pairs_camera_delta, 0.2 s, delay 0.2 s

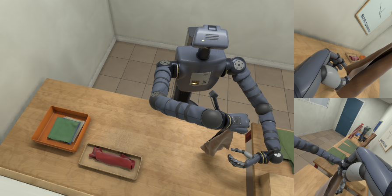R 392 107 816, 31 30 90, 95 -11 -29, 0, tips 14 39 125, 21 49 125, 4 48 127, -13 47 121, -28 49 109. L 471 306 1026, -82 -39 43, 56 -70 44, 26, tips 15 -27 124, 21 -68 125, 4 -68 125, -12 -67 121, -28 -70 110. Base. Camera 1219, -1 -53 -85

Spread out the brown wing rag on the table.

R: position x=+0 y=+0 z=+0 grip=+1 thumb thumb_x=+3 thumb_y=+19 thumb_z=-7 index index_x=-1 index_y=-10 index_z=-3 middle middle_x=+0 middle_y=-6 middle_z=-3 ring ring_x=+0 ring_y=+1 ring_z=+1 little little_x=+0 little_y=+0 little_z=+0 | L: position x=-14 y=-8 z=+5 rotation rx=+0.1 ry=+0.0 rz=+0.2 grip=+1 thumb thumb_x=-1 thumb_y=+0 thumb_z=+0 index index_x=+0 index_y=+0 index_z=+0 middle middle_x=+0 middle_y=+0 middle_z=+1 ring ring_x=+0 ring_y=+0 ring_z=+0 little little_x=+0 little_y=+0 little_z=+0 | base forward=+0 left=+0 turn_left=+0.0
